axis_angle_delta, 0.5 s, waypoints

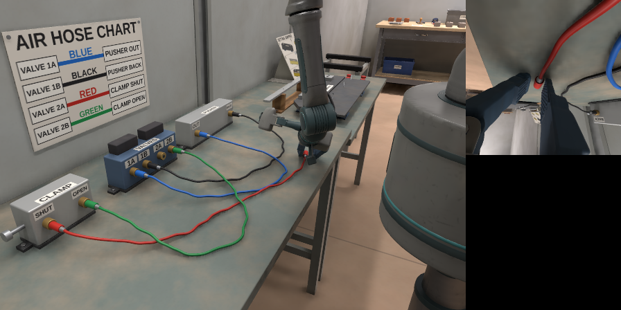R 503 -73 870, 53 -48 -70, 78 59 19, 24. Base. Camera -148 726 1346, 71 -56 -44, -62 -79 0

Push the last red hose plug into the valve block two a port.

position: 0.1 0.0 -0.1; rotation: -0.83 0.31 0.46 0.1; gripper: 0.0
base: 0.0 0.0 0.0
